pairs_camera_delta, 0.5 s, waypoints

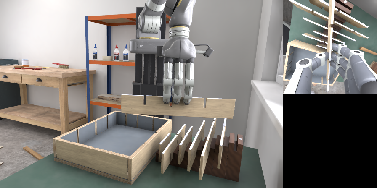R 107 8 623, -3 100 5, -9 5 -99, 0, tips 0 -13 175, 30 10 178, 0 10 178, -30 10 177. Camera 332, 3 -98 -19

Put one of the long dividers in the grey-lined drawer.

position x=-103 y=+5 z=+49 rotation rx=-0.4 ry=+47.8 rz=+9.4 thumb thumb_x=+0 thumb_y=+26 thumb_z=-14 index index_x=+0 index_y=-14 index_z=-6 middle middle_x=+0 middle_y=-14 middle_z=-6 ring ring_x=+0 ring_y=-14 ring_z=-6
